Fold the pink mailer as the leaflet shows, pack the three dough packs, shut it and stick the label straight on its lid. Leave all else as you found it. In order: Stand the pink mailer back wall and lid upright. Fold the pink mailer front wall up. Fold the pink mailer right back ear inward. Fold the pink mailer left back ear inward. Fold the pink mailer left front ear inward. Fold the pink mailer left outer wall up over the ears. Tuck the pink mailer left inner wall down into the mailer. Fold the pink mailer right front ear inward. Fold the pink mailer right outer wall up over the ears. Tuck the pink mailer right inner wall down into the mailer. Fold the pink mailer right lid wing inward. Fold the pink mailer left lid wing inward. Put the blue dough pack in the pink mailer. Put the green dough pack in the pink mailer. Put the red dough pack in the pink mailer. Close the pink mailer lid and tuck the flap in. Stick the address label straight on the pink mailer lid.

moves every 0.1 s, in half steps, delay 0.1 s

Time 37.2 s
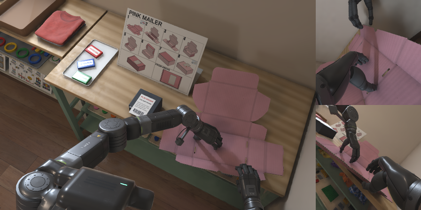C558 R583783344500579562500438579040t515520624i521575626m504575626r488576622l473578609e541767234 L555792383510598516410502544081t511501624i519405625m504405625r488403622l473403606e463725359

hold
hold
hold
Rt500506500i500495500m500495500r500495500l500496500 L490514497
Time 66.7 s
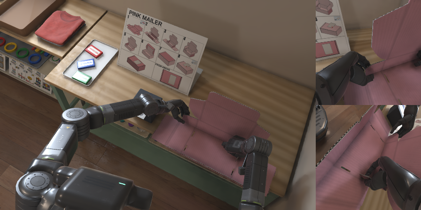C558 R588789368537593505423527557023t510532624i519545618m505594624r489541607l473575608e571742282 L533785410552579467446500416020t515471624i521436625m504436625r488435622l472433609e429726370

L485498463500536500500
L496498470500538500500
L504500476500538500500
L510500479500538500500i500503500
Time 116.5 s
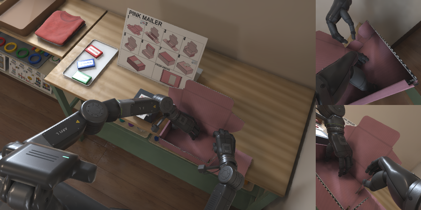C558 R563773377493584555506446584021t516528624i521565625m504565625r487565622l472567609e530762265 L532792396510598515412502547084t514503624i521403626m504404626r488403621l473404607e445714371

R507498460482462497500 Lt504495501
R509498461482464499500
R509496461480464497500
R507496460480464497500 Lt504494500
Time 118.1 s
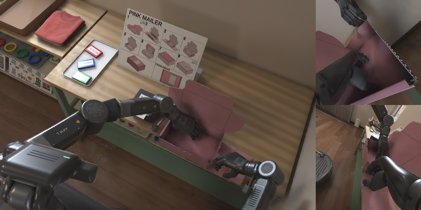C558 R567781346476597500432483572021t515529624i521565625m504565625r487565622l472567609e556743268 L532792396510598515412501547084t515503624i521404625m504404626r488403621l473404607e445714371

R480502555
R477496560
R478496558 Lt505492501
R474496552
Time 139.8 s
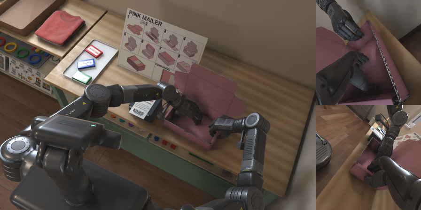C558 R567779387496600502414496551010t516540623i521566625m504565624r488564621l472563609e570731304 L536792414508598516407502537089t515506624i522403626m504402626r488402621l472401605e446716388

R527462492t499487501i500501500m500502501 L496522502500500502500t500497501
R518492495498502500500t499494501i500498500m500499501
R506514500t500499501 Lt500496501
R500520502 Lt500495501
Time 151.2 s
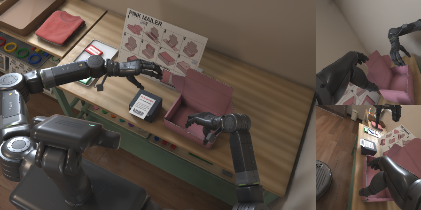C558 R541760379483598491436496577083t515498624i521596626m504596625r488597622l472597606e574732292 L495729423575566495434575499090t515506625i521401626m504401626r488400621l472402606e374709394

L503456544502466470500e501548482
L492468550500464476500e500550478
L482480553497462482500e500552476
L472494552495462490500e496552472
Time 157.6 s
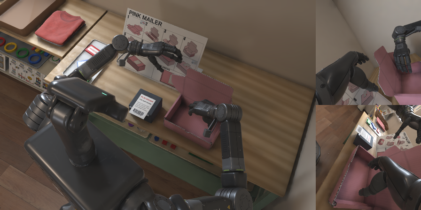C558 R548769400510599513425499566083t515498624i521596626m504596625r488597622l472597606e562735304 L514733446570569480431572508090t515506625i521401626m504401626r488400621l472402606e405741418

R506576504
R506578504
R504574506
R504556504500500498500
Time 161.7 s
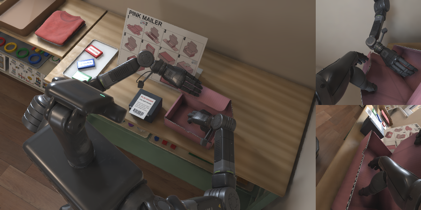C558 R549792403511598514425499567084t515497625i520596625m504596625r488597622l472597606e555742307 L536747424573568508451544576087t511502625i521401626m504401626r488400621l472402606e423745415

Rt500515501i501492501m500496500 L451444514t499504499
Ri501492501 L432474531t505500501e439482517
Rt500514501 L421492542t507498502i500502500
Rt500511501i501493501m500501500 L420494544t506498501i500501499
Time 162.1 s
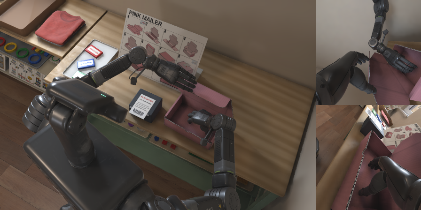C558 R549792403511598514425499567082t515497625i520596625m504592625r488597622l472597606e555742307 L527738426573568512450540576091t509508623i523403626m504401626r488400621l472402606e414742418

Rt500509501i501495501 L423492542
Rt500507501i501496500m500502500 L429492539i499498500
Rt500505500i501497500m500502500 L456496527i498497500
Rt500504500i501498500 L485498511
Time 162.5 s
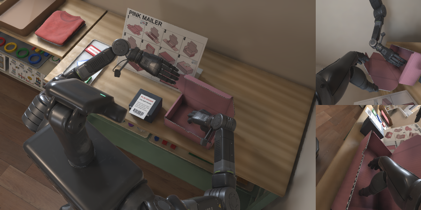C558 R549792403511598514425499566082t515497625i520595625m504593625r488597622l472597606e555742307 L510737435573567512450540577088t515506624i523403625m504401626r488400621l472402606e401739419

Rt501503500
Ri501499501m500501500
hold
Ri501500500
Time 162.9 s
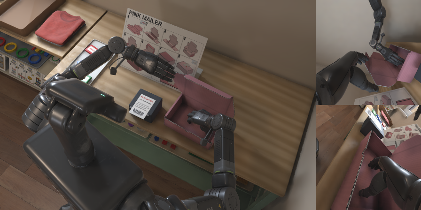C558 R549792403511598514425498566084t515496624i520595625m504595625r488597622l472597606e555742307 L508736436573568512450540577090t515506624i521401626m504401626r488400621l472402606e399739419

L504502500
Rt500503501
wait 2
Rt501502500
Rm500501500
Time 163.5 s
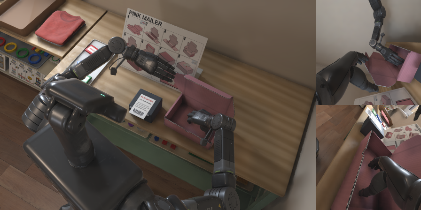C558 R549792403511598514425499566084t514496624i520595625m504595625r488597622l472597606e555742307 L508737436573568512450540577090t515506624i521401626m504401626r488400621l472402606e399739419

L502504502494494502500t500493500i500505500m500505500r500507500l500505502
L504508506482486505500t500488500i500511500m500511500r500512500l500510504
L503512508473480506500t500488500i500511500m500511500r500512500l500505502
L505512510469476506500t500496501i500501500m500501500r500504500l500501500
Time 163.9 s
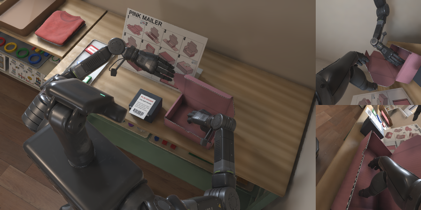C558 R549792403511598514425499566084t514496624i520595625m504596625r488597622l472597606e555742307 L508738437571570511445545570073t515497624i521410626m504409626r488409621l472410609e399739418

L503512510469476506500t501484500i500507500m500504500r500503500l500501500
L503512510469476508500t500499500i500499500m501500500
L503512510471476508500t500489499i500506500m500505499
L505512508471478506500t499506500i500500499m500502500l500500499
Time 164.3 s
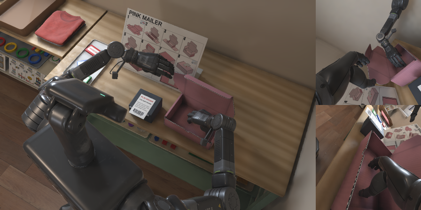C558 R549792403511598514425499566085t514496624i520595625m504596625r488597622l472597606e555742307 L508741439566575506432556548060t515488625i521414626m504412626r488414621l473415610e397740416

L505512508469478506500i500501500m500502500
L505514508469476508500t500506500l500500499
L503512510469476508500l498494498
L503512510469476506500l498494498
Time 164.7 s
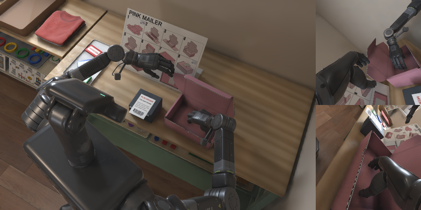C558 R549792403511598514425499566085t514496624i520595625m504596625r488597622l472597606e555742307 L508743440562579500423560523062t515491625i521415626m504414625r488414621l474419611e395741416

L503512510471476506500
L503514510471478508500
L503514510469478508500
L505514510469476506500l500500499
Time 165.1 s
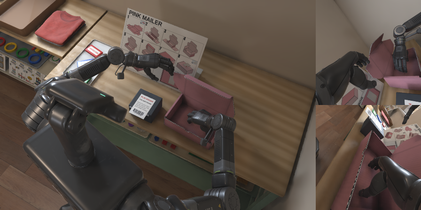C558 R549792403511598514425499566085t514496624i520595625m504596625r488597622l472597606e555742307 L508746442559581493419559497062t515492625i521415626m504414625r488414621l473416611e393741415

L505514510471476506500e494494502
L503514510471476508500
L503512512469476508500l498493498
L503514510469476508500
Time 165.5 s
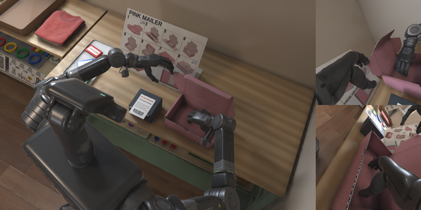C558 R549792403511598514425499566085t515496624i520595625m504596625r488597622l472597606e555742307 L508749444557581485419552472062t515492625i521415626m504414625r488414621l474419611e392740415

L503514510469476506500
L503514508469478506500
L503514510469478508500l500500499
L503514510469476508500
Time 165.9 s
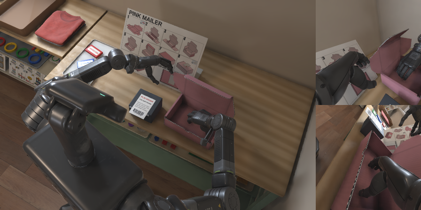C558 R549792403511598514425499566084t514496624i520595625m504596625r488597622l472597606e555742307 L508752445557579477424539449062t515492625i521415626m504414625r488414621l473416610e393741414

L503514510469476508500
L503516510471476508500l499494498
L503514512471478508500
L503514510469478506500
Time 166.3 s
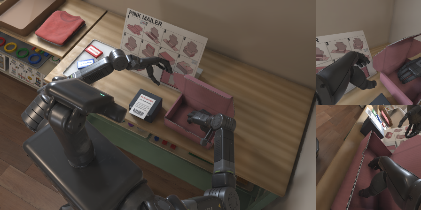C558 R549792403511598514425499566084t514496624i520595625m504596625r488597622l472597606e555742307 L508755447557576470433522430062t515492625i521415626m504414625r488414621l474418611e395743413

L503514510469476506500
L501516508471476508500
L514516501477482506500
L533520484
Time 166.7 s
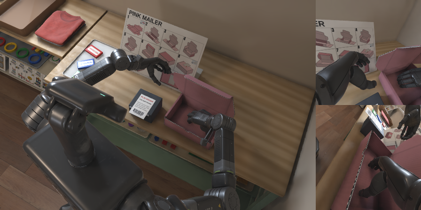C558 R549792403511598514425499566085t514496624i520595625m504596625r488597622l472597606e555742307 L508758449560571463445503417062t515492625i521415626m504414625r488414621l474416611e398745412

L548524472496498502500
L555524466
L535518462500506500500
L499512454502520500500
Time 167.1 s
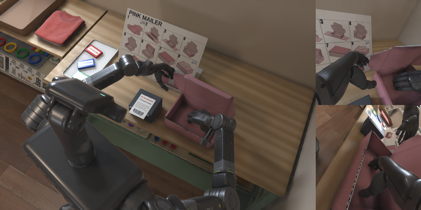C558 R549792403511598514425499566085t514496624i520595625m504596625r488597622l472597606e555742307 L518762443560571462446500416062t515492625i521415626m504414625r488414621l474416611e405749410

L475506454502530500500
L473504456502536498500
L487506461502538496500
L501504466503538492500i501504500
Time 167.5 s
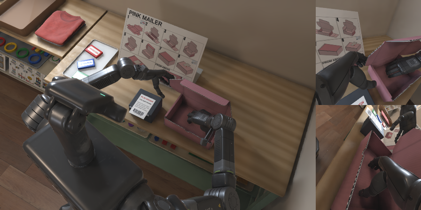C558 R549792403511598514425499566085t515496624i520595625m504596625r488597622l472597606e555742307 L513764434551571452430502429064t515492625i520411625m504414625r488414621l474416611e401748410

L516502473505538490500i501505500
L532500478505536486500i502506500
L547498487505534484500i502506500
L556496498505532484500
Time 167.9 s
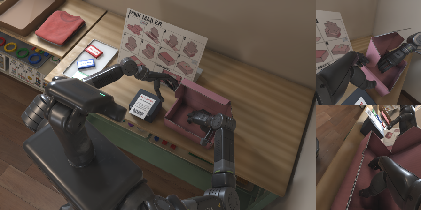C558 R549792403511598514425499566085t515496624i520595625m504596625r488597622l472597606e555742307 L516764429543569442415510448062t515492625i520415625m504414625r488414621l474416611e404747412

L534496501503516492500i502501500
L486500495498492506500i502498500
L450502496495478514500i501497500
L437502515497476512500i500496500l499500500
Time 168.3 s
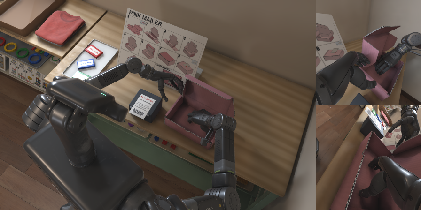C558 R549792403511598514425499566085t515496624i519595625m504596625r488597622l472597606e555742307 L518764428541569440413511453060t515492625i522418625m504415625r488414621l474416611e410747413

L441500532497480510500
L443500538497482510500
L458500531497486508500i499499500l499494498
L479500516
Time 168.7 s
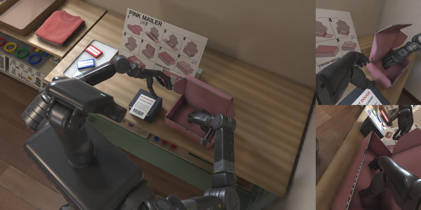C558 R549792403511598514425499567085t515496624i519595625m504596625r488597622l472597606e555742307 L506764435545571445420505440062t515492625i522415625m504415625r488414621l474418611e397744413

hold
hold
R497488486 L463492509507494511500t500503500i500497500m500497500r500497500l499494498
R493454481 L422486520517488519500t500509500i500492500m500491500r500491500l500493498
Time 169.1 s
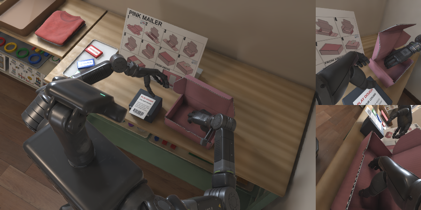C558 R549792403511598514425499567085t514496624i519596625m504596625r488597622l472597606e555742307 L504765436545571446421504439062t515492625i521414625m504414625r488414621l474416610e394743413

R491422483 L398480524520486526500t500511500i500490500m500490500r500489500l499488496
R487410483 L398480518520486526500
R489410481 L400480519520486526500r500497500l499494497
R496418480500502502500 L402482521518488525500
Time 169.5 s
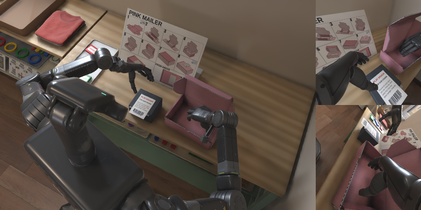C558 R547778399511598514425499566083t515498624i521595625m504596625r488597622l472597606e558740303 L483762441537585462428500431083t515503625i521404625m504404625r488403621l473404607e378732414

R525444466498514504500 L402484523518488525500
R552470452495526508500 L404486523518486525500
R566484443495532510500 L410492525516488521500
R564486445495532508500 L420502528515492519500e455436483
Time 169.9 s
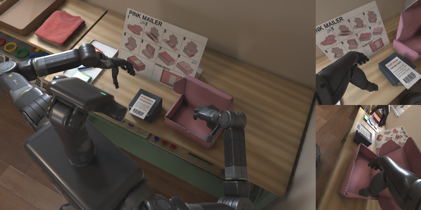C558 R553767392509599511434498575083t515498624i521595625m504596625r488597622l472597606e563736297 L462759447524594476435497424084t515503625i521404625m504404625r488403621l473406607e362714413

R564488445493534508500 L419510534513492517500e464486467
R566488445493534508500 L413514538513490517500e467524453
R571486441493536508500e516478441 L407514541513490519500
R571484441495536508500 L405516541513490519500
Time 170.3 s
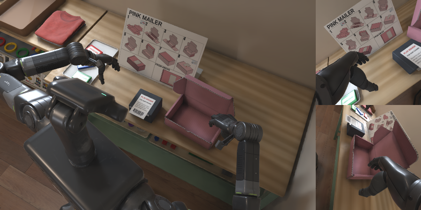C558 R567765380505600505454498589083t515498624i521595625m504596625r488597622l472597606e566734285 L445761455514598487441497420084t515503625i521404625m504404625r488403621l473406607e354708407

R573484441495536508500 L405516543515490519500
R571488441493534510500 L407516543515490519500
R551490458496524506500 L409516543515490519500
R524496480498512502500 L409516543513490519500
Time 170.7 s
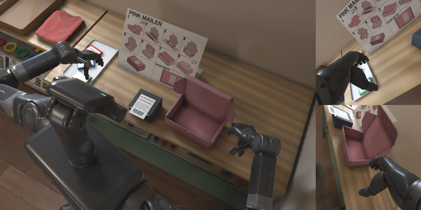C558 R581762368500600500477500597083t515498624i521595625m504596625r488597622l472597606e569730274 L425764464502600497447498415084t515503625i521404625m504404625r488403621l473406607e350714397

L411516541513490517500
L415516540513492517500
L438512527509494513500e493500485
L469504514505496508500
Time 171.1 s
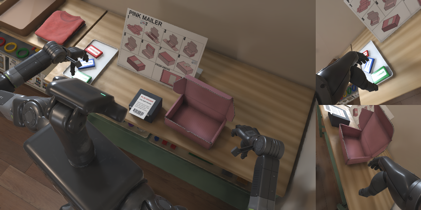C558 R582762367500600500480500598083t515498624i521595625m504596625r488597622l472597606e569729272 L406768472490599505452500412084t515503625i521404625m504404625r488403621l473406607e348717391

L492500505
L500500500
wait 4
R504500500 L500496498
R504502500
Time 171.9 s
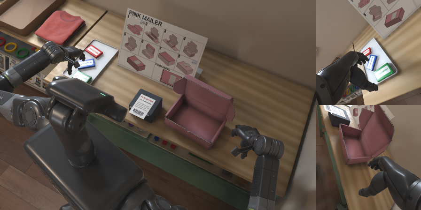C558 R582762367500600500480500598083t515498624i521595625m504596625r488597622l472597606e569729272 L404768474488599507453500412084t515503625i521404625m504404625r488403621l473406607e347716390

L500496498
hold
hold
L505504518500484500500i500502500m500501500r500502500l499502501
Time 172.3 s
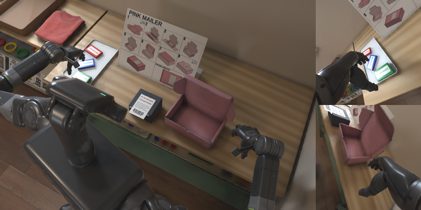C558 R583762368500600500480500598083t515498624i521595625m504596625r488597622l472597606e569729272 L403768473488599507453500412084t515503625i521404625m504404625r488403621l473406607e347716390

L507510535500468500500t500496500i500506500m500505500r500506500
L509512547500460500500
L509512547500460500500t500496500i500505500m500505500r500505500l500501500
L509512545500460500500t500497500m500503500
